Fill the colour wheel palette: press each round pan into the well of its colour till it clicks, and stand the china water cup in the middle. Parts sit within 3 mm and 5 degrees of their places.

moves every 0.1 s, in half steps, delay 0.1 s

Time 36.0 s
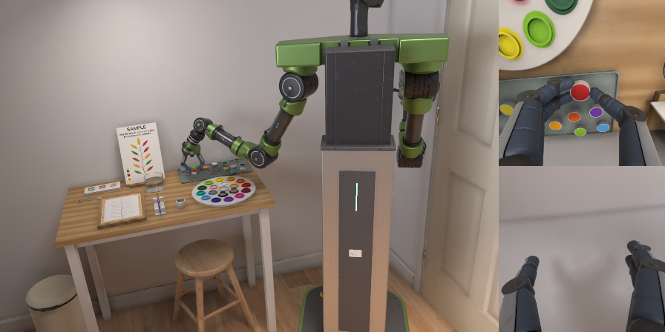C523 R672649796519513597503401512126t500425646i512574647m488574647e653696697 L417723756499600500401500490022t500519644i512480646m488480646e502692710

L622496440500488500500
L627498439500488498500
L627500439499488498500
L627500439499488498500
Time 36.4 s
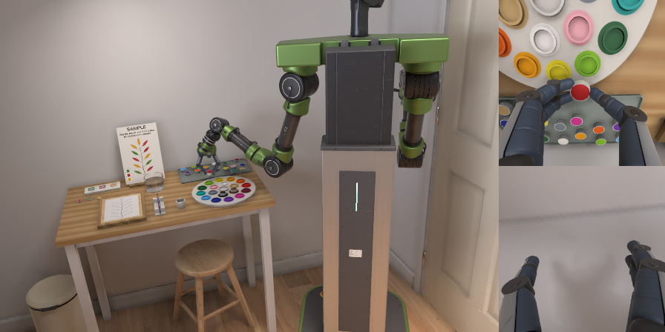C523 R672649796519513597503401512126t500425646i512574647m488574647e653696697 L438722746499600501401499483022t500519644i512480646m488480646e519699700

L627500439499488498500
L627500439500488498500
L625500439500490500500
L618500443500490500500
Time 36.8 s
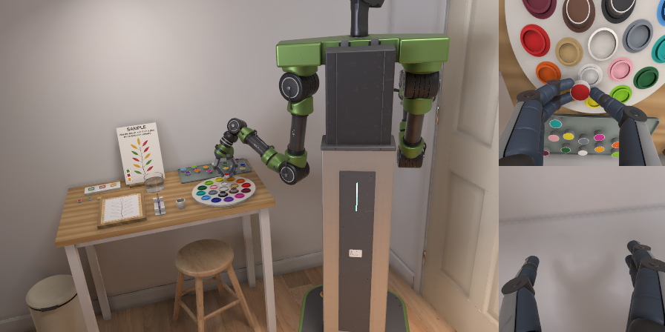C523 R672649796519513597503401512126t500425646i512574647m488574647e653696697 L459722737499600501403500476022t500519644i512480646m488480646e535702688

L606502449498492500500
L583508459499494498500
L559516470
L534518482
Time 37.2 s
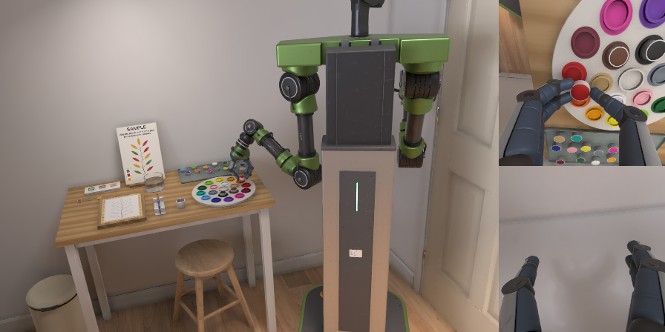C523 R672649796519513597503401512126t500425646i512574647m488574647e653696697 L475724729500600500404500473022t500519644i512480646m488480646e546702677

L517518490
L505512497
hold
hold
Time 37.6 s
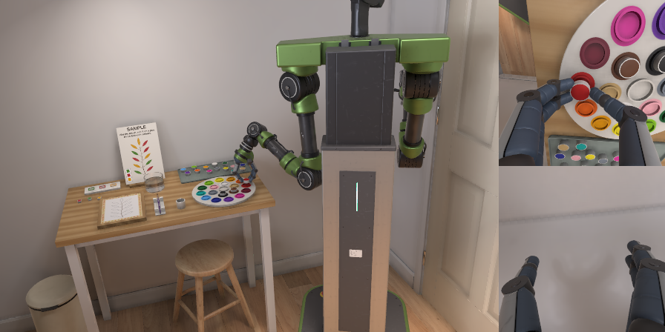C523 R672649796519513597503401512126t500425646i512574647m488574647e653696697 L476726729500600500404500473022t500519644i512480646m488480646e548701674

hold
hold
L499508498t500495499i500505499m500505499
L499518498t500501500i500501500m500501500
L499522498t500501500i500498500m500498500
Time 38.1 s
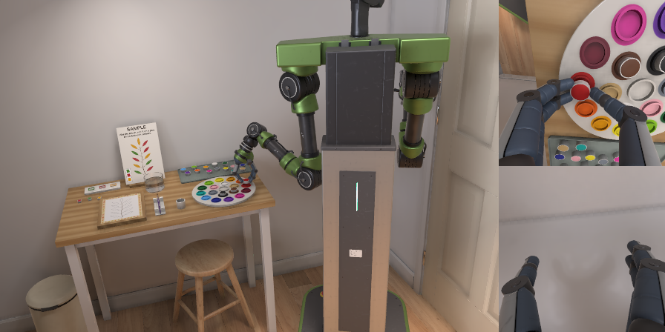C523 R672649796519513597503401512126t500425646i512574647m488574647e653696697 L476727729500600500404500473023t500520645i512480646m488480646e548701674

L499518498t500502500i500497500m500497500
L500506498
L500492500502500499500
L502478500503500495500t500501500m500499500
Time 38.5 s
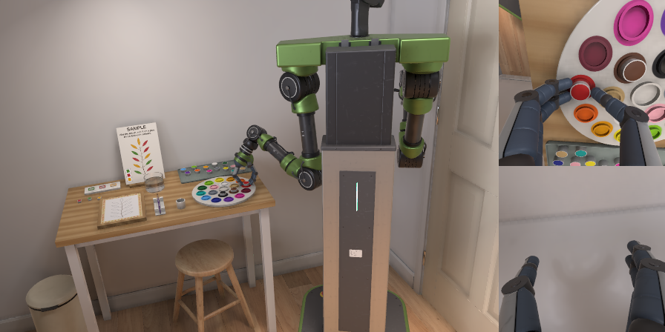C523 R672649796519513597503401512126t500425646i512574647m488574647e653696697 L476729729500600500404500473028t500522645i512477646m488477646e549701674

L506470501504500491500t500502500i500499500m500499500
L522474503503500486500t500503500m500499500
L535484507503500488500i500499500m500499500
L537496507502500490500t500502501
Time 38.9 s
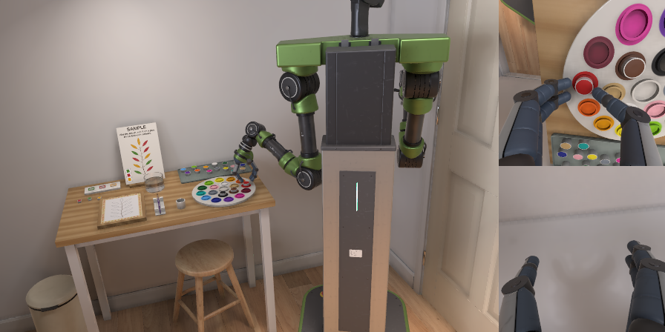C523 R672649796519513597503401512126t500425646i512574647m488574647e653696697 L480725730507600502404507473032t500525645i512476646m488476646e547701675

L530506505
L516514502i500499500
L506520500
L502530500
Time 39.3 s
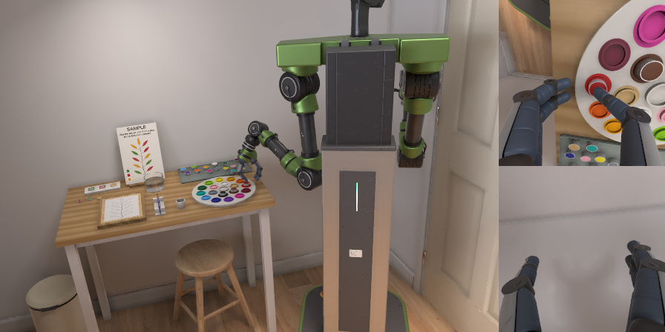C523 R672649796519512597503401512126t500425646i512574647m488574647e653696697 L483726730508600503404508473033t500526645i512476646m488476646e548701674

L502540500
L504542501
hold
Lt500503503
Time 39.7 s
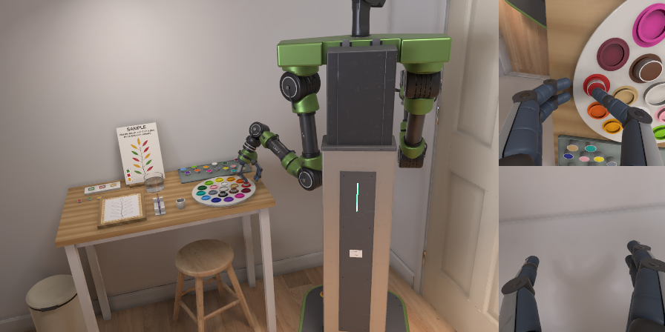C523 R673649796519512597503401512126t500425646i512574647m488574647e653696697 L482727730505600503404505472031t500524643i512475646m488476646e548701673

hold
Lt500504504
hold
L504522499t500514504i500493500m500492500
L504500499t500516504
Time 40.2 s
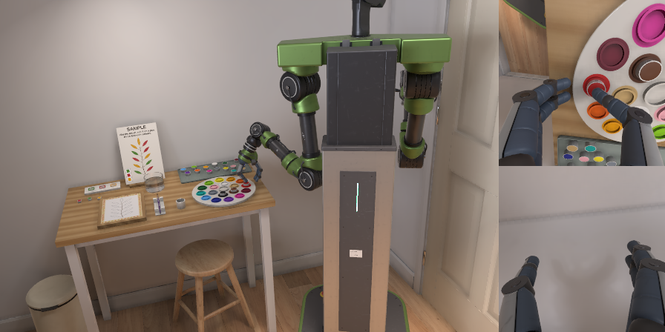C523 R673649796519512597503401512126t500425646i512574647m488574647e653696697 L482727730504600503404504472031t500524643i512475646m488476646e548701673

L500482508501500490500t500517504i500494500
L488472522500498494500t500516504
L472472545500496498500t500512502
L460480568500494502500t500498499
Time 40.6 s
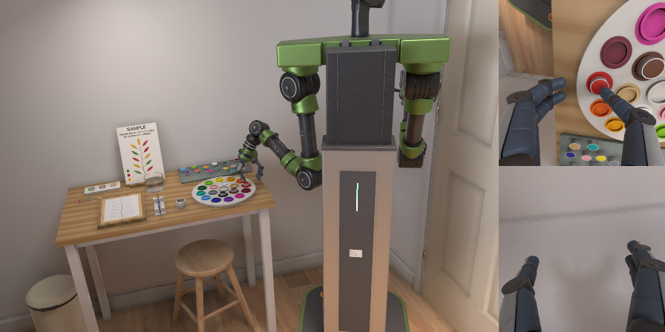C523 R672649797519513597503401512126t500425646i512574647m488574647e653696698 L482724733507600502404507472055t500540648i512468646m488468647e545702677

L450490591499490504500t500493498
L442496605499490506500t500492498
L438498612499488506500
L438498614499488506500
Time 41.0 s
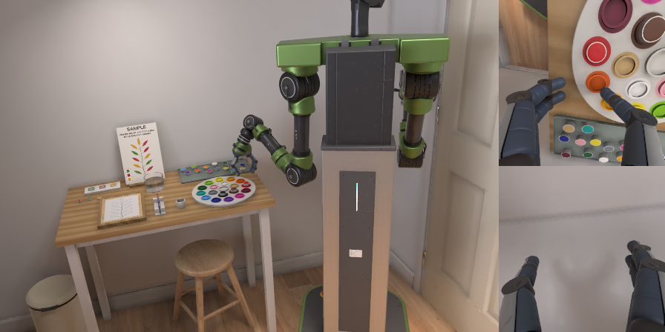C523 R672649796519513597503401512126t500425646i512574647m488574647e653696698 L473722748505600501406505467049t500535646i512468646m488468647e533702692

L441500609499488506500
L448504600498490508500
L457514580500492506500
L471526557
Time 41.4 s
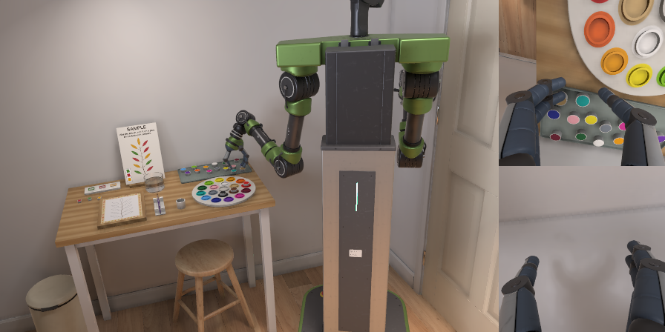C523 R672649796519513597503401512126t500425646i512574647m488574647e653696697 L463723766502600500408501461048t500533646i512468646m488468647e523698708

L482530530501498502500
L493526513
L498518501
hold
